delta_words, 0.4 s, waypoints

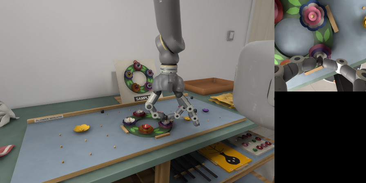R 111 264 574, 0 100 0, 100 0 -5, 11, tips 0 -20 158, 30 106 171, 0 15 160, -30 106 171. Base. Camera 327, 0 27 96, 100 0 0

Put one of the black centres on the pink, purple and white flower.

R right 1 down 5 away 1 close 11t500502499i500500500m500497499r500501500 B500500500
